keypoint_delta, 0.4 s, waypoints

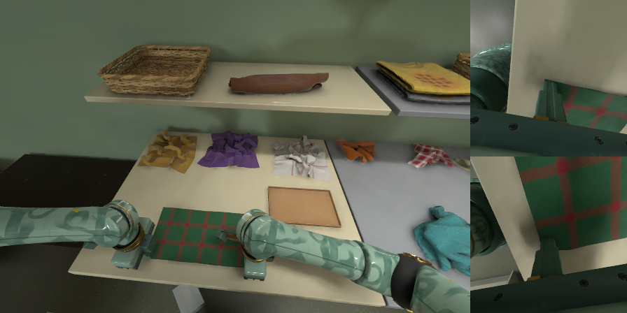R 47 576 145, -1 100 0, 8 0 100, 0. L -251 576 168, 0 100 1, 9 -1 100, 0. Base. Head 6 46. Camera 1410, 0 72 70, 100 0 0

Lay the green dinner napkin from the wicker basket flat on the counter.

R502459517 L502460516499500500499500500
